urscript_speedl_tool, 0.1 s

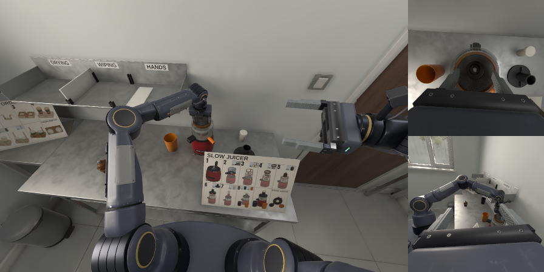R 213 251 270, -92 16 36, 33 -19 92, 110. L -11 565 621, 7 95 30, 99 -3 -15, 75. Base. Head 6 48. Camera 1598, 0 75 66, 100 0 0

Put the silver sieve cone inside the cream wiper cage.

speedl(in_tool([0.000, 0.000, 0.000, 0.00, 0.00, 0.00]), a=5) # right
rq_move(0) # right
speedl(in_tool([-0.010, 0.000, 0.015, 0.00, 0.00, 0.00]), a=5) # left
rq_move(65) # left
set_base([0.000, 0.000, 0.00])
set_head([0.00, 0.00])
